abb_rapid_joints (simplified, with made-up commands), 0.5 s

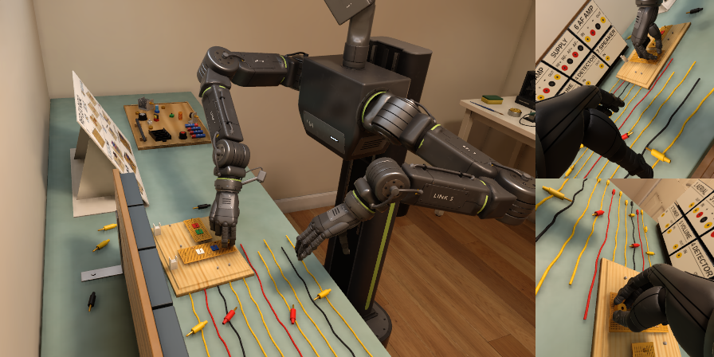R joints 101 -1 -120 84 80 -30 39, 492 160 37, 0 -3 -100, 53 85 -2, 7, tips 12 30 104, 20 47 105, 5 51 105, -8 36 47, -18 35 43. L joints 129 109 -124 131 83 -63 1, 378 363 115, 0 0 -100, -91 42 0, 81, tips 13 10 103, 18 -89 104, 3 -90 105, -11 -90 102, -24 -88 86. Torso joints 645. Base. Camera 884 915 679, -47 -74 -48, -86 50 8
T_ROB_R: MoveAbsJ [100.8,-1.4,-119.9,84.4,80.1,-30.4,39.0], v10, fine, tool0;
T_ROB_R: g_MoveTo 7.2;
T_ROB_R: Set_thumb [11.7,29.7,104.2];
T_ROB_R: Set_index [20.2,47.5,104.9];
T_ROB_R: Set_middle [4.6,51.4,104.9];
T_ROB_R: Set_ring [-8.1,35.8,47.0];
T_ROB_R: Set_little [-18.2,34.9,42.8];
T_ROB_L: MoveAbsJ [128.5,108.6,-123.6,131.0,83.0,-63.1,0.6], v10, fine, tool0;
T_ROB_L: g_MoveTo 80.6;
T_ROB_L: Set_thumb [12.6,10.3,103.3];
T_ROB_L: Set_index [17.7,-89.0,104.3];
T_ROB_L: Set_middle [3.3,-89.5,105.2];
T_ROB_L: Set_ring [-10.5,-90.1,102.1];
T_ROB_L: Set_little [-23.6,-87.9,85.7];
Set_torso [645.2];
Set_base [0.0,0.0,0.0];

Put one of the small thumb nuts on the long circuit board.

T_ROB_R: MoveAbsJ [86.3,-10.6,-103.0,78.7,52.0,-83.0,101.5], v150, fine, tool0;
T_ROB_R: g_MoveTo 0.0;
T_ROB_R: Set_thumb [13.8,41.9,99.9];
T_ROB_R: Set_index [18.9,42.0,103.0];
T_ROB_R: Set_middle [4.5,42.9,102.1];
T_ROB_R: Set_ring [-8.1,36.0,46.8];
T_ROB_R: Set_little [-17.7,34.1,43.4];
T_ROB_L: MoveAbsJ [129.3,108.9,-124.3,131.0,82.8,-63.3,0.5], v10, fine, tool0;
Set_torso [646.4];
Set_base [0.0,0.2,0.0];
